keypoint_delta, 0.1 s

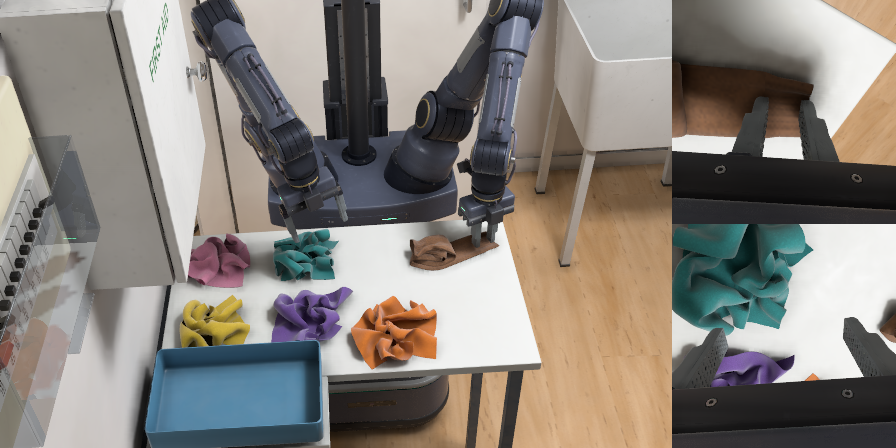R -95 1174 1324, 18 98 1, 91 -17 37, 100. L 260 1274 1373, 0 100 0, 92 0 39, 26. Base. Camera 2169, -3 66 75, 100 5 0

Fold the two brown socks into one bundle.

R500500500 L500502500491501496509501504 B500500500
